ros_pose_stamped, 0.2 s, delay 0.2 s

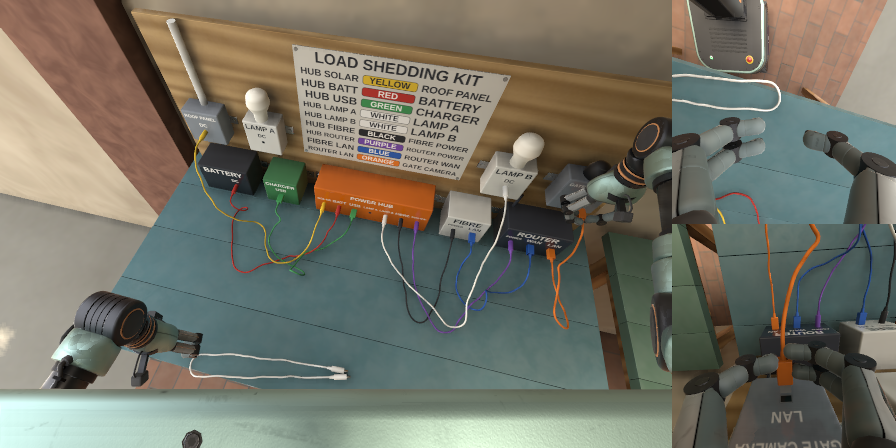R 510 -538 195, -1 1 -100, 24 97 0, 7, tips 0 -14 129, 12 8 130, -12 13 130. L 262 340 77, 0 0 -100, 0 100 0, 36, tips 0 27 129, 12 -26 130, -12 -26 130. Base. Head 0 58. Camera 121 -1 817, 52 0 -85, 0 -100 0
right_pose: {position: {x: 0.5101, y: -0.5383, z: 0.1950}, orientation: {x: -0.123, y: -0.992, z: -0.003, w: 0.007}}
right_gripper: {position: 0.0073}
right_thumb: {thumb_x: 0.0000, thumb_y: -0.0137, thumb_z: 0.1290}
right_index: {index_x: 0.0115, index_y: 0.0078, index_z: 0.1296}
right_middle: {middle_x: -0.0115, middle_y: 0.0135, middle_z: 0.1301}
left_pose: {position: {x: 0.2615, y: 0.3398, z: 0.0769}, orientation: {x: 0.001, y: -1.000, z: 0.000, w: 0.001}}
left_gripper: {position: 0.0364}
left_thumb: {thumb_x: 0.0000, thumb_y: 0.0273, thumb_z: 0.1292}
left_index: {index_x: 0.0115, index_y: -0.0260, index_z: 0.1305}
left_middle: {middle_x: -0.0115, middle_y: -0.0263, middle_z: 0.1303}
base: {forward: 0.0000, left: 0.0000, turn_left: 0.000}
head: {pan: 0.001, tilt: 1.020}

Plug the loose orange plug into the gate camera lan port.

right_pose: {position: {x: 0.5227, y: -0.5416, z: 0.1942}, orientation: {x: -0.119, y: -0.993, z: -0.003, w: 0.004}}
right_gripper: {position: 0.0000}
right_thumb: {thumb_x: 0.0000, thumb_y: 0.0052, thumb_z: 0.1156}
right_index: {index_x: 0.0115, index_y: -0.0069, index_z: 0.1210}
right_middle: {middle_x: -0.0115, middle_y: -0.0028, middle_z: 0.1209}
left_pose: {position: {x: 0.2617, y: 0.3399, z: 0.0768}, orientation: {x: 0.001, y: -1.000, z: 0.000, w: 0.001}}
left_gripper: {position: 0.0365}
left_thumb: {thumb_x: 0.0000, thumb_y: 0.0272, thumb_z: 0.1292}
left_index: {index_x: 0.0115, index_y: -0.0261, index_z: 0.1304}
left_middle: {middle_x: -0.0115, middle_y: -0.0273, middle_z: 0.1303}
base: {forward: 0.0001, left: 0.0000, turn_left: 0.000}
head: {pan: -0.001, tilt: 1.018}
